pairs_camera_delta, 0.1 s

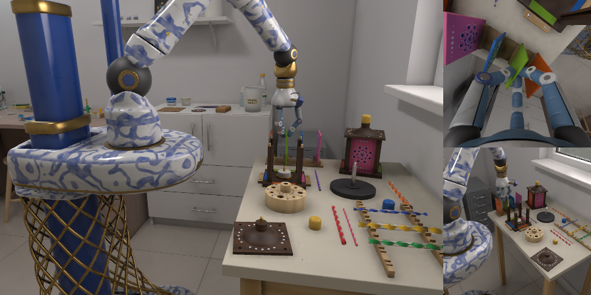R 213 -50 1057, 5 96 27, -98 -1 22, 6, tips 0 -13 147, 9 6 147, -8 5 148. Base. Camera 363, -2 -96 -28

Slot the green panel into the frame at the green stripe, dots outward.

position x=+0 y=+0 z=+0 grip=-6 thumb thumb_x=+0 thumb_y=+10 thumb_z=-5 index index_x=-12 index_y=-7 index_z=-7 middle middle_x=+11 middle_y=-7 middle_z=-8 | base forward=+0 left=+0 turn_left=+0.0
